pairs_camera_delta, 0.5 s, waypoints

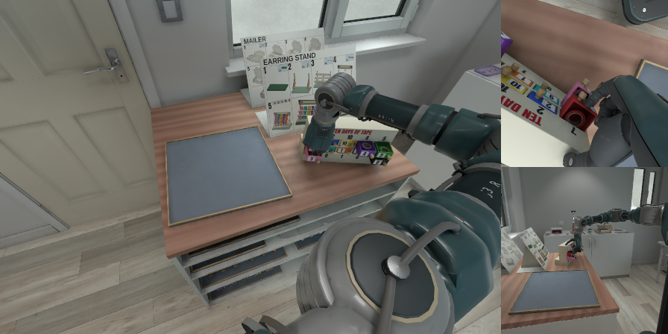R 217 -99 719, 6 -16 99, -4 99 16, 46, tips 14 5 124, 15 88 125, 7 44 74, -10 40 66, -22 39 59. Base. Head -50 48. Camera 1422, 0 -67 -74

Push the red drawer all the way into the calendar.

position x=+1 y=+0 z=+3 rotation rx=+1.2 ry=+0.1 rz=-0.2 grip=-19 thumb thumb_x=+2 thumb_y=+26 thumb_z=-2 index index_x=+0 index_y=-7 index_z=+1 middle middle_x=+0 middle_y=+0 middle_z=-1 ring ring_x=+0 ring_y=+0 ring_z=+0 little little_x=+0 little_y=+0 little_z=+0 | base forward=+0 left=+0 turn_left=+0.0
